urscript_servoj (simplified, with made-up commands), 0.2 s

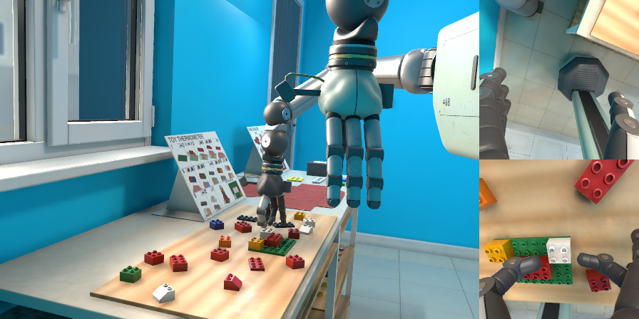R joints 96 58 -122 106 -57 -1 -116, 482 -315 46, 4 11 -99, -30 -95 -12, 42, tips 0 -31 129, 23 92 138, 0 29 131, -23 95 136. L joints 139 58 -126 133 -79 22 -111, 395 290 279, 0 0 -100, 0 -100 0, 126, tips 0 76 145, 23 -74 147, 0 -74 147, -23 -74 147. Torso joints 745. Base. Camera 501 863 373, 6 -99 -12, -100 -6 5
right: servoj([1.6751, 1.0105, -2.1292, 1.8462, -0.9915, -0.0193, -2.0328])
right: rq_move(171)
right: set_thumb([0.000, -0.031, 0.129])
right: set_index([0.023, 0.092, 0.138])
right: set_middle([0.000, 0.029, 0.131])
right: set_ring([-0.023, 0.095, 0.136])
left: servoj([2.4230, 1.0176, -2.1959, 2.3171, -1.3862, 0.3902, -1.9420])
left: rq_move(0)
left: set_thumb([0.000, 0.076, 0.145])
left: set_index([0.023, -0.074, 0.147])
left: set_middle([0.000, -0.074, 0.147])
left: set_ring([-0.023, -0.074, 0.147])
set_torso([0.745])
set_base([0.000, 0.000, 0.0000])

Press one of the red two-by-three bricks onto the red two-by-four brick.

right: servoj([1.7034, 1.0111, -2.1032, 1.8187, -1.0508, 0.0086, -1.9278])
right: rq_move(164)
right: set_thumb([0.000, -0.032, 0.129])
right: set_index([0.023, 0.102, 0.130])
right: set_middle([0.000, 0.030, 0.131])
right: set_ring([-0.023, 0.101, 0.130])
left: servoj([2.4219, 1.0169, -2.1963, 2.3160, -1.3855, 0.3894, -1.9425])
set_base([0.000, 0.000, 0.0002])
